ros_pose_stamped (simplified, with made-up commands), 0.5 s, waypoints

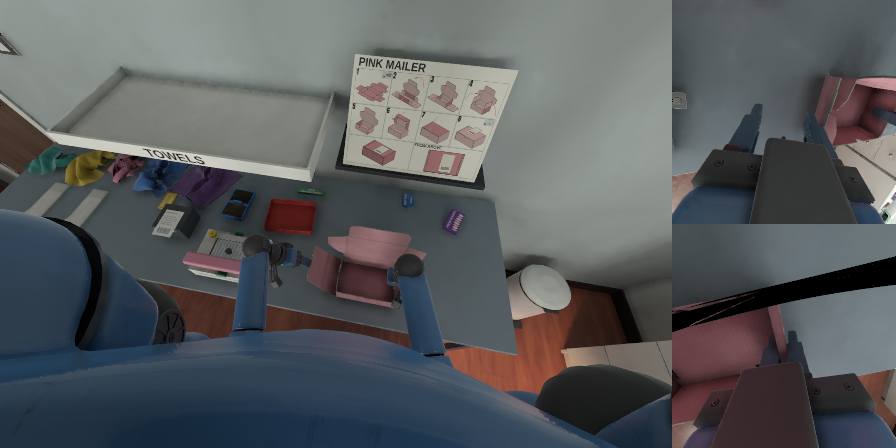R 382 -163 46, 8 -8 -99, -2 -100 8, 14. L 386 189 86, 20 -40 -89, -2 -91 41, 60. Base. Head 10 60. Camera 95 12 917, 49 9 -87, 17 -98 0
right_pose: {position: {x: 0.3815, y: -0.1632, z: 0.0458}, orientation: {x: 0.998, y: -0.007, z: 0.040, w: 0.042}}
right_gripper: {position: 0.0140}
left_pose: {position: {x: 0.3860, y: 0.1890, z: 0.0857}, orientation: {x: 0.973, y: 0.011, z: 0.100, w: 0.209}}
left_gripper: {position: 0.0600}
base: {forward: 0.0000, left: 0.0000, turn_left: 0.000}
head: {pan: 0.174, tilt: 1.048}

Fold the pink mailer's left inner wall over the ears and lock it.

right_pose: {position: {x: 0.3812, y: -0.1639, z: 0.0400}, orientation: {x: 0.998, y: -0.004, z: 0.037, w: 0.053}}
right_gripper: {position: 0.0080}
left_pose: {position: {x: 0.3848, y: 0.1033, z: 0.1168}, orientation: {x: 0.985, y: 0.004, z: 0.103, w: 0.140}}
base: {forward: -0.0001, left: 0.0000, turn_left: 0.000}
head: {pan: 0.173, tilt: 1.048}
